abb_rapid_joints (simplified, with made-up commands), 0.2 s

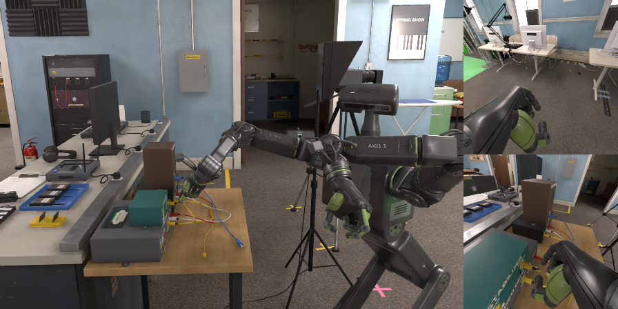R joints 110 37 -116 83 -112 105 -13, 578 -371 972, 46 -24 -85, -46 -89 0, 12, tips 18 27 106, 17 66 108, 6 43 74, -10 41 65, -21 39 59. L joints 138 43 -122 106 82 -109 161, 492 330 1106, 51 12 -85, 24 -97 1, 12, tips 17 -27 106, 18 -66 108, 6 -43 74, -10 -40 66, -21 -39 59. Torso joints 343. Base. Camera 1103 895 1516, -49 -83 -26, -86 51 -1
T_ROB_R: MoveAbsJ [109.8,37.5,-115.6,82.9,-111.8,105.3,-12.9], v10, fine, tool0;
T_ROB_R: g_MoveTo 11.9;
T_ROB_R: Set_thumb [17.5,27.5,105.9];
T_ROB_R: Set_index [17.5,65.8,107.6];
T_ROB_R: Set_middle [6.4,43.0,73.8];
T_ROB_R: Set_ring [-9.7,41.1,65.0];
T_ROB_R: Set_little [-21.5,38.9,59.4];
T_ROB_L: MoveAbsJ [138.4,42.9,-121.8,105.9,82.0,-108.9,161.1], v10, fine, tool0;
T_ROB_L: g_MoveTo 12.3;
T_ROB_L: Set_thumb [17.4,-27.4,106.0];
T_ROB_L: Set_index [17.6,-66.1,107.6];
T_ROB_L: Set_middle [5.9,-43.3,74.1];
T_ROB_L: Set_ring [-9.6,-40.3,65.8];
T_ROB_L: Set_little [-21.3,-38.8,59.4];
Set_torso [342.9];
Set_base [0.0,0.0,0.0];

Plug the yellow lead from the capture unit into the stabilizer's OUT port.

T_ROB_R: MoveAbsJ [112.1,40.3,-116.2,92.5,-113.3,103.1,-14.4], v200, fine, tool0;
T_ROB_R: g_MoveTo 12.0;
T_ROB_R: Set_thumb [17.6,27.4,105.9];
T_ROB_R: Set_index [17.9,65.6,107.6];
T_ROB_R: Set_middle [6.3,43.1,73.9];
T_ROB_R: Set_ring [-9.8,40.7,65.4];
T_ROB_R: Set_little [-21.2,39.0,59.7];
T_ROB_L: MoveAbsJ [138.3,42.9,-121.9,105.9,82.0,-108.8,161.2], v10, fine, tool0;
T_ROB_L: g_MoveTo 11.9;
T_ROB_L: Set_thumb [17.4,-27.5,106.0];
T_ROB_L: Set_index [17.6,-65.9,107.6];
T_ROB_L: Set_middle [5.9,-43.4,74.3];
T_ROB_L: Set_ring [-9.7,-39.9,65.2];
T_ROB_L: Set_little [-20.9,-38.8,59.2];
Set_torso [343.7];
